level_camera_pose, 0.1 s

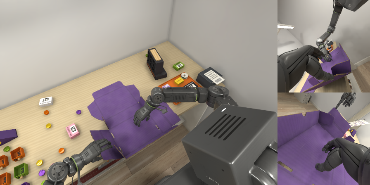R 11 834 433, 0 100 0, -84 0 -54, 45, tips 13 12 104, 17 68 105, 3 70 105, -11 68 102, -23 70 92. L -162 723 229, 39 85 35, -63 53 -57, 61, tips 13 -3 105, 18 -76 106, 3 -76 106, -11 -75 103, -24 -78 91. Base. Camera 865, -1 79 62, 100 2 0
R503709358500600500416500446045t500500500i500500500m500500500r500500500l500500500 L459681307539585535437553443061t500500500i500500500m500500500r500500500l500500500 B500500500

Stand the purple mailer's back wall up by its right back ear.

R503700360499600500415500447032t500506500i500496500m500492500r500496500l500493500 L466679314524595521429532437081t500513499i500489499m500486500r500486500l500491496
